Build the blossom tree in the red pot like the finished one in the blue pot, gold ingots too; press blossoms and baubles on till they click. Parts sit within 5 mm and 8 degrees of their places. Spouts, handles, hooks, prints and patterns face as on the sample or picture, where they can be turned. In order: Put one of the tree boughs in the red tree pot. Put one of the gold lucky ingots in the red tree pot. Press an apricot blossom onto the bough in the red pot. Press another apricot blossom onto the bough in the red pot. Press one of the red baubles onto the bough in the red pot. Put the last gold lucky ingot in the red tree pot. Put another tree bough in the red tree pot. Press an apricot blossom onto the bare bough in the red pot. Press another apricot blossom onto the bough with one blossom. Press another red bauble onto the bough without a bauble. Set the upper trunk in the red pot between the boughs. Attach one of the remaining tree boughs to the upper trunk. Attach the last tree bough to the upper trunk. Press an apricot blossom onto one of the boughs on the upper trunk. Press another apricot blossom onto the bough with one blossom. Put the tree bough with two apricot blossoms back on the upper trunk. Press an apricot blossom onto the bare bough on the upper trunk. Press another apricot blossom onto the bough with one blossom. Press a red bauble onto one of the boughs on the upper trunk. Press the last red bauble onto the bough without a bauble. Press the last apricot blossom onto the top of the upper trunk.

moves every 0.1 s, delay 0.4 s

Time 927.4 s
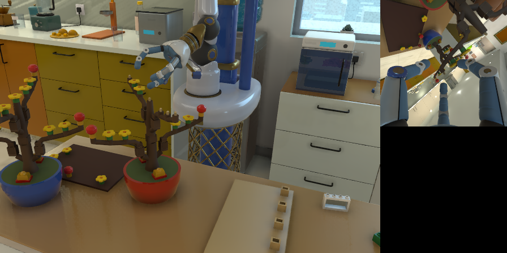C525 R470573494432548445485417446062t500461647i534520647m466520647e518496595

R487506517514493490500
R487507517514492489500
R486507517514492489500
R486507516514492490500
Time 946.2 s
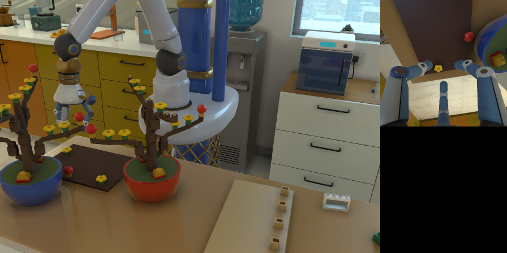C525 R408618496492600496411492455051t500466646i529517646m471517646e460504540

R498507501500501501500
hold
hold
hold
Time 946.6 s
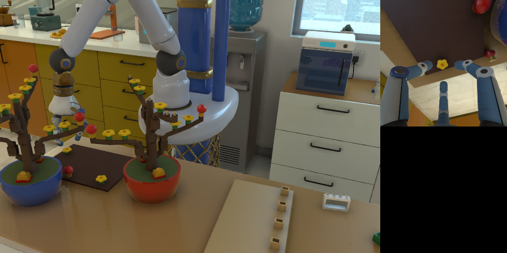C525 R401629504492600498405492468051t500466646i529517646m471517646e453508536

R500500500
hold
hold
R501505501t500504500i496498500m503498500
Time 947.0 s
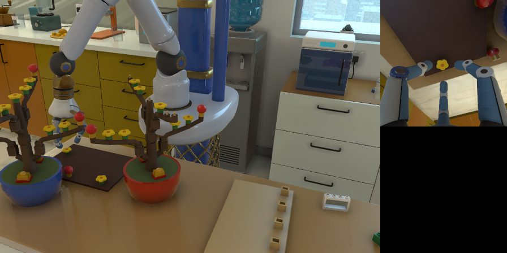C525 R400631504491600498405491469051t500466646i529517646m471517646e452508536

R501511501500500499500
R500514501t500504500i496498500
R499514500t500504500i497498500m503498500
R499512500m503498500
R499508500t500505499i493496498m507496499
R500504500t500501500i499499500m500500501
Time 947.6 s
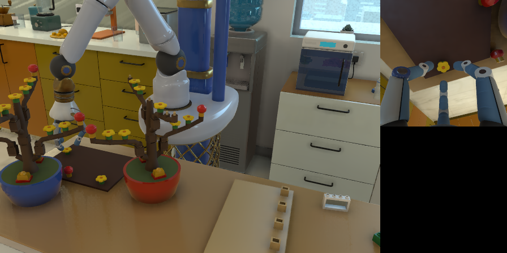C525 R401634504492600498405492469045t500469646i526515646m473516646e451509535

Rt500503499i496497498m503498499
Rt500499501i502501501m499501501
Ri502501501
Rt500500501i500500501m501500501
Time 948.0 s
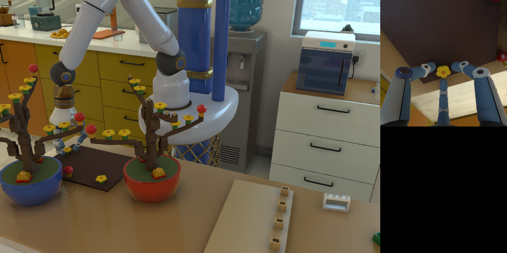C525 R400639504492600498405492469035t500474646i522513646m478513646e448512533

Rt500504500i497498500m504498500
Rt500505500i496498500m504497500
Rt500505500i496498500m504497500
Rt500505500i496498500m504497500
Rt500504498i495497498m506497497
Rt500513493i483490490m517490490
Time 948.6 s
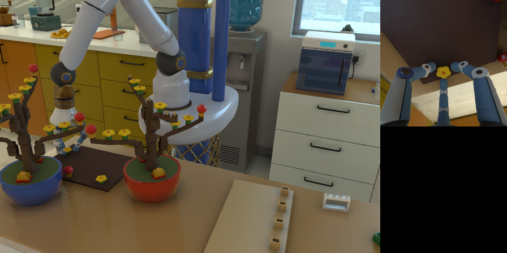C525 R400639504492600498405492469036t500474647i522513646m478513647e448512532

Rt500521488i474485482m526485482
Rt500519490i476487485m524487485
Rt500519490i475486484m525486484
Rt500520489i473486482m527485482
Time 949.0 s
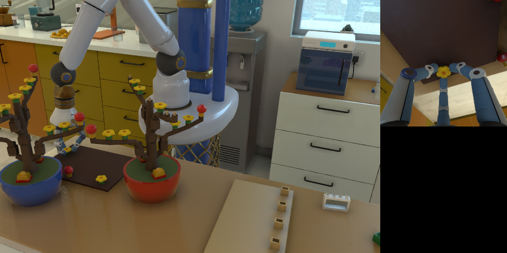C525 R400639504492600498405492469026t500479647i518511647m481511647e448512532

Rt500521489i473485482
R500499500
R500494500m528485482
R501489499
R505484494
R509478487501499500500
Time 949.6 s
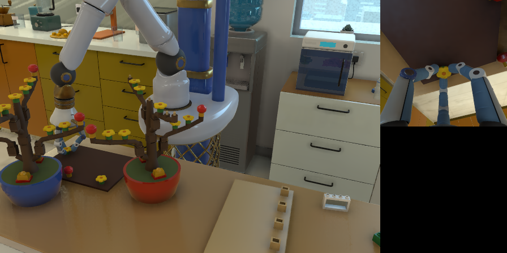C525 R400639504492600498405492469023t500481645i517509645m483509645e448512532

R514470480501498500500
R518464475501498501500
R522460472501498501500
R523459472501497500500
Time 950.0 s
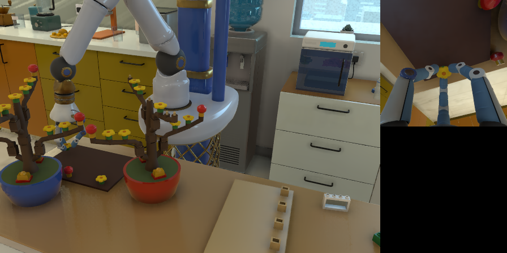C525 R402633502492600498405492469023t500481645i517509645m483510645e451510534

R524458473
R526458475501498500500
R529459477501497500500t500520489i472486482m527485482
R531460478
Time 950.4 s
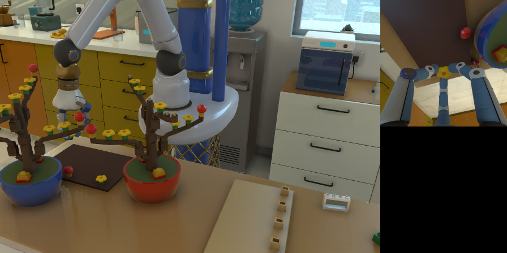C525 R410617491491600499406491466023t500481645i517509645m483510645e461505536

R533460479501498499500
R534461480501497499500
R534462479
R533463477500498500500
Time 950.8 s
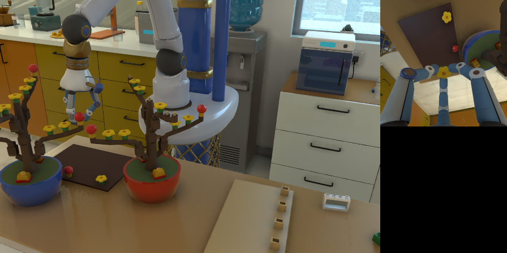C525 R422599481490600500408491462023t500481645i517509645m483510645e470501541

R531464474500498500500
R531466471501498500500
R532469467501498500500
R534474465
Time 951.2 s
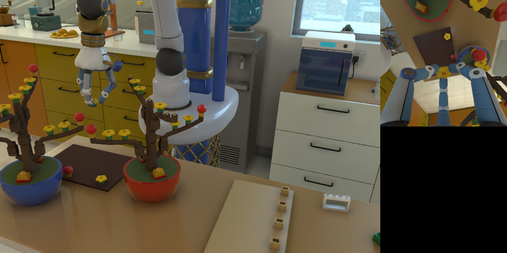C525 R437582472490600500409491460023t500481645i517509645m483510645e475499544

R537481464500498499500
R539487464
R542493465
R543499467500499500500
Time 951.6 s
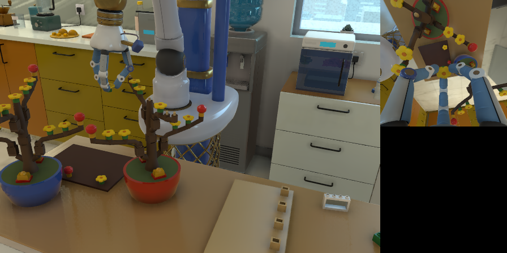C525 R451567459490599501410491457023t500481645i517509645m483510645e477500539

R543503469500498500500
R541505472
R534506477
R526506483
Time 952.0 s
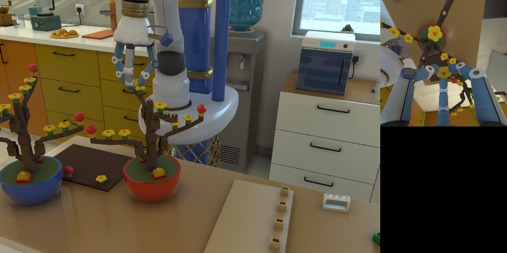C525 R469562444490599501411491455023t500481645i517509645m483510645e480506527

R515506490
R506507496
R501504499
R500501500
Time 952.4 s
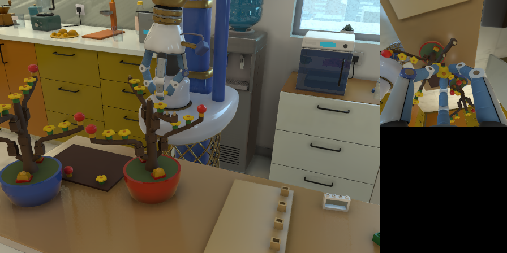C525 R485564433490599501412491454023t500481645i517509645m483510645e486514514

Ri472487482m528486482
hold
hold
R499504499t500522488i469485479m530485479
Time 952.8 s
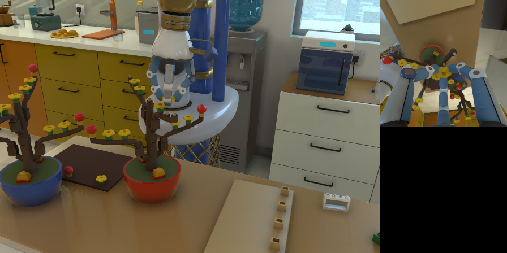C525 R488567432490599501412491454023t500481645i517509645m483510645e488516512

R498509498501501500500i469484478
R498509498m531484478
R499506499
R500505500
R500506500
R500509500
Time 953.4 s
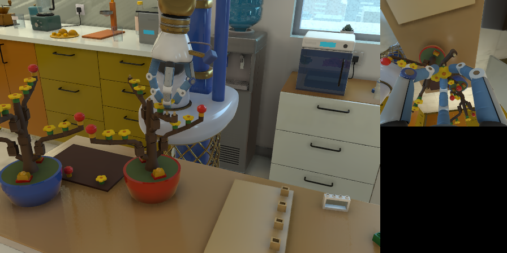C525 R488569431490599501411492454022t500482645i517510645m483510645e488517511

R501511499
R501511499
R500512499
R500511498i468485477m530484479
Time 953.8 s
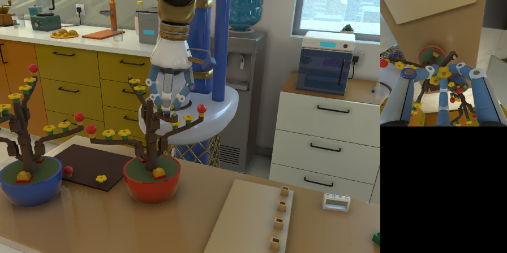C525 R488571431490599502411492455022t500482645i517510645m483510645e488517511

R500511499
R499509499t500523487i470483478m529482479
R499509498
R499504498
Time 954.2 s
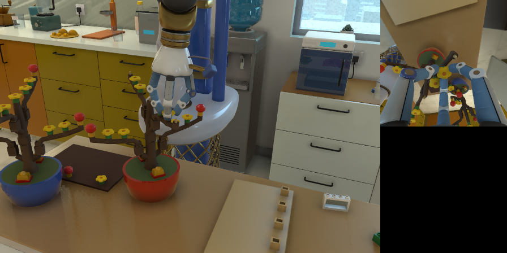C525 R488575430490599501411492455022t500482645i518509645m484510645e488517511

R499497499
R500496498
hold
R500499500
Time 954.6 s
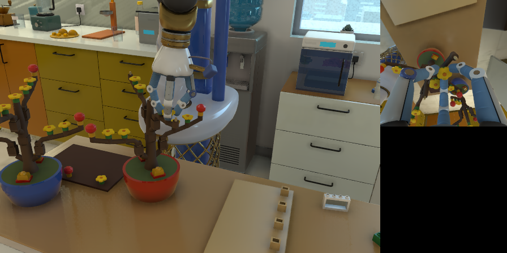C525 R488575430490599501411491455022t500482644i518509645m484510644e488517510

hold
hold
Rt500518491i476487486m524487486
Rt500506497i491495496m509495496
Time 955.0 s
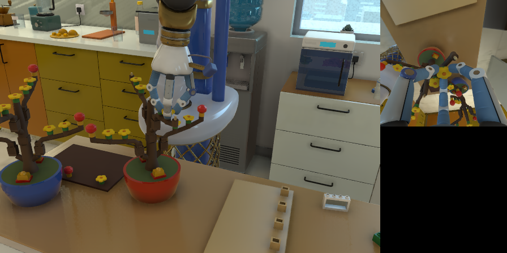C525 R488574430490599502411492455022t500482645i517509645m483510645e488518510

Rt500499500i501500500m499500500
Rt500499500i501500500m499500500
Rt500499500i501501500m499501500
Rt500498500i501501500m499501500
Rt500494500i505503500m495503500
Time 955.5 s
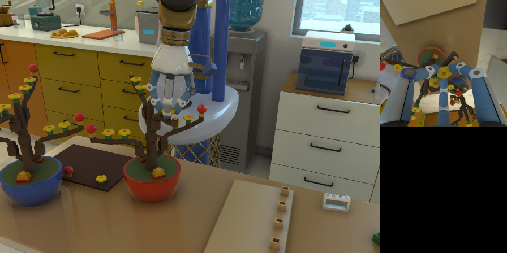C525 R488574430490599502411492455023t500481645i518510645m483510645e488518510

Rt500490500i508505500m491505500
Rt500491501m492505501
Rt500494501i505503501m495503501
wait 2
R500499500
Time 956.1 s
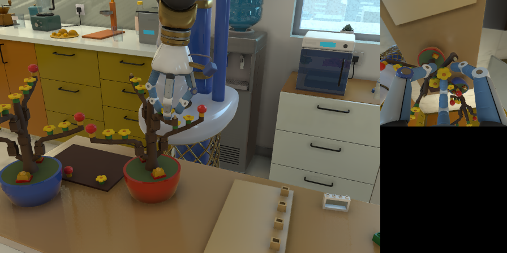C525 R488573430490599502411492455036t500474645i523513646m477513645e488518510

R500498500
R500497500
R500494500
R500490500
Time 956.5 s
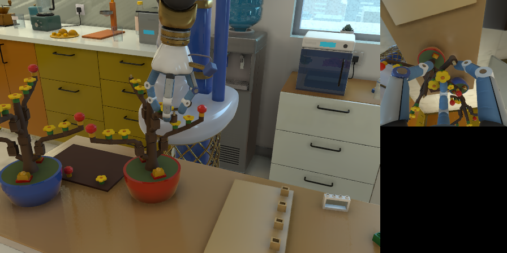C525 R488573430490599502411492455048t500468646i528516647m472516646e488518510

R499486501
R495483504500499500500
R486483510499497501500
R476486516497495501500
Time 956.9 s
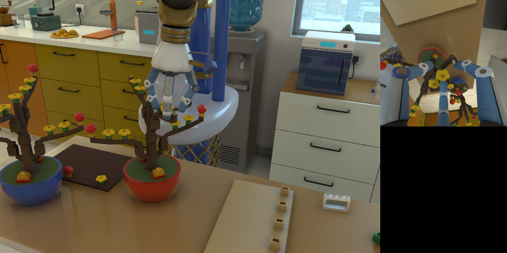C525 R488572430490599502411492455048t500468646i528516647m472516646e488518510

R467491524496493502500
R461497529496492503500
R459504532496492503500
R460509533496492503500
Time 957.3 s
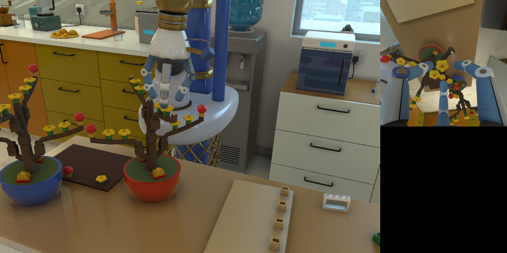C525 R486565432489599501412491453048t500468646i528516647m472516646e487516512

R461512533497492503500
R461514532497493503500
R461516531497493503500
R461517531497494503500
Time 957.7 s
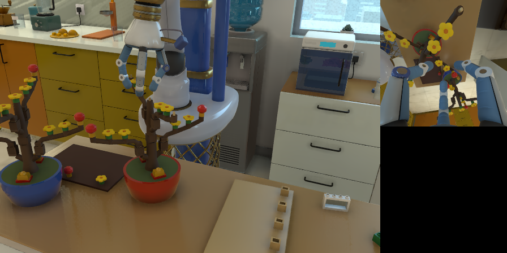C525 R469564443487599493418485444048t500468646i528516647m472516646e482505529

R461518530497494503500
R461520529498495503500
R461522527498495503500
R462525524498496503500
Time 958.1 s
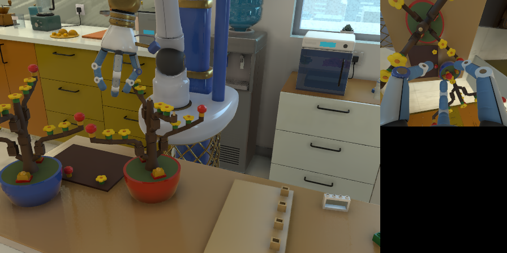C525 R452570456484598486426479436048t500468646i528516647m472516646e479499545

R465531520498496502500
R468537516499497502500t500499500
R473542511499497502500
R479546506499497502500
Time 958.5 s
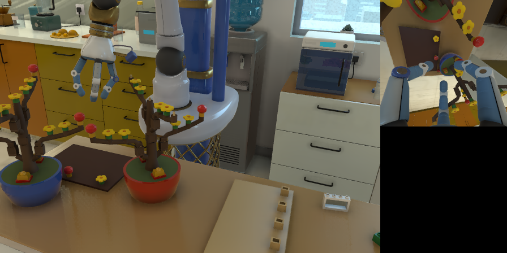C525 R435579469482596480433473431048t500468646i528516647m472516646e478497553

R485548502499498502500
R489550499498498502500
R492548496498498502500
R494544495
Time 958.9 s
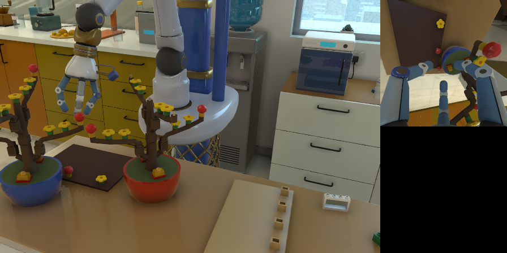C525 R421595475481595477437470428048t500468646i528516647m472516646e474498550

R496536494499499501500
R497528495
R498518496
R499510496
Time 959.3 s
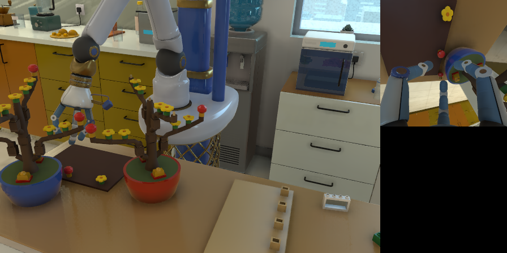C525 R415616476479594475441467427049t500467646i528516647m472516646e467502539

R499505498
hold
hold
hold
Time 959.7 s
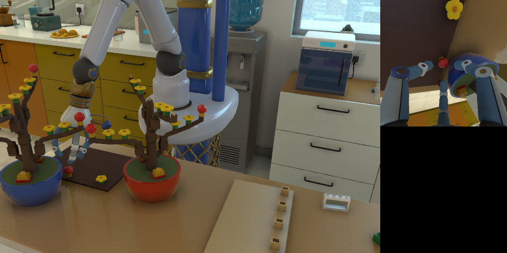C525 R414629473478594474442466426049t500467646i528516647m472516646e461507531

hold
R500504499500499500500t500504500i495497500m504498500
R499510499
R497514497t500504500m504498500
R496514496t500504500i497498500m504498500
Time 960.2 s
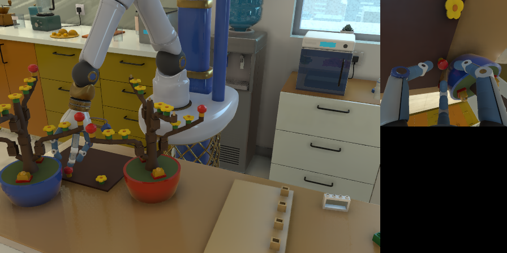C525 R413630473478594474442466426049t500467646i528516647m472516646e460508530

R498511497t500502500i496498499m503498499
R499507498t500509497i487493495m511493495
R499503499t500501500i498499499m501499500
Rt500506498i492496497m508496497
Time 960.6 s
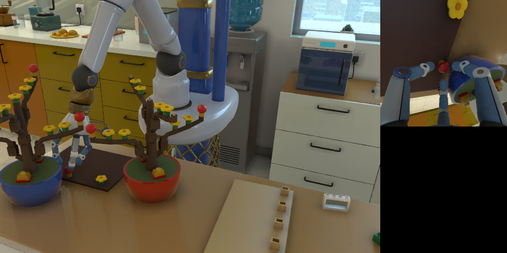C525 R413634472479594473442466426040t500471646i524514647m476514646e457510527

Rt500497502i506504503m496503503
Ri505503502
Ri503502502m497502502
Rt500510496i487492494m512493494
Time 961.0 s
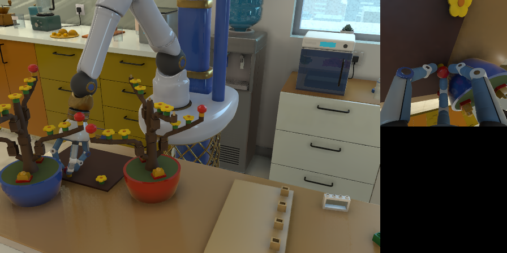C525 R412638471479594473442466426025t500477645i516509644m482510644e456512525

Rt500521491i474485485m525485485
Rt500503501i498499501m502499501
Rt500505499i494497498m506497499
Rt500515493i482490489m518490490
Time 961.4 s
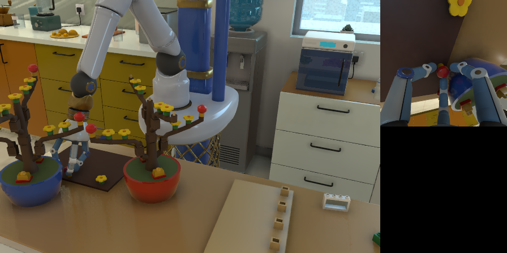C525 R412637471479594473442466426032t500475646i520512646m480512646e456512525

Rt500524485i471482477m530482477
Rt500523486i472483478m528483478
hold
Ri473484480m527484480
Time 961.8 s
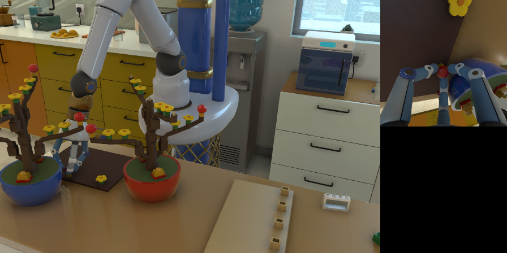C525 R412637471479594473442466426023t500479646i516509646m483510646e456512525

hold
hold
hold
R501495502
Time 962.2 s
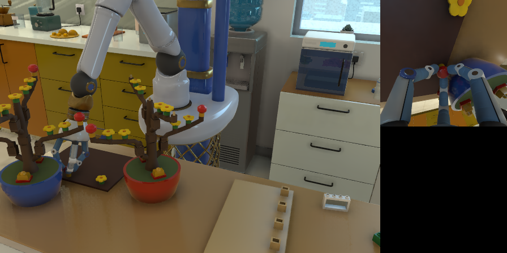C525 R412637471479594473442466426019t500481645i514509644m485509644e456512525

R503489503
R505480505
R506470507501500500500
R508460508
R509452507
R510449504501501500500
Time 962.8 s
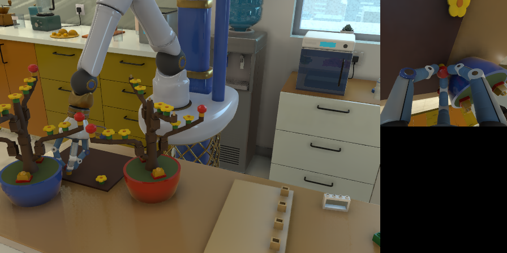C525 R412635472478594473442466426019t500481645i514509644m485509644e457511527

R511448501
R512448498502500500500
R515449495
R520452490
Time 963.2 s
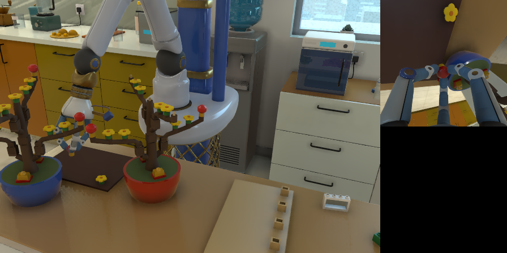C525 R416619475478594474442466426019t500481645i514509644m485509644e466503537

R525456485501500500500
R532464479
R537473474501500500500
R539480471
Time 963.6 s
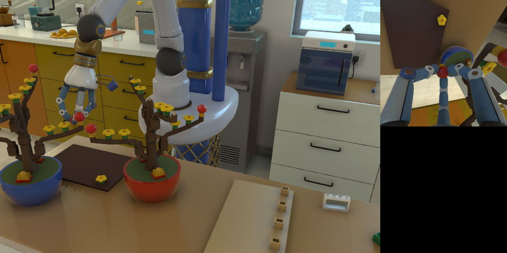C525 R421596475478594475442467426019t500481645i514509644m485509644e475498549

R539483469i474483480
R537482467500501500500
R535478465
R533477465500500500500
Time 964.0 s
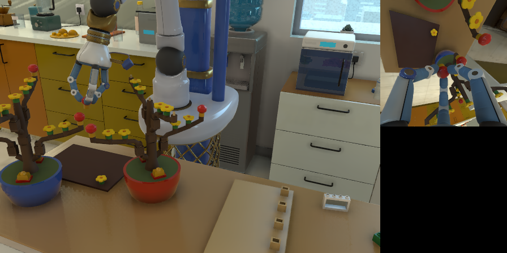C525 R434580466477594476442467425019t500481645i514509644m485509644e479497553

R533477466
R536480467
R539484468500500500500
R542488470
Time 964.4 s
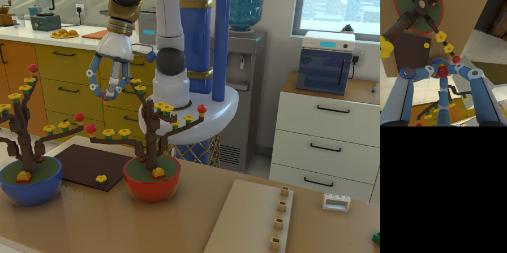C525 R451572452477595477441468426019t500481645i514508644m485509644e480498546

R543492471500500500500
R542494474
R539496477
R533498481
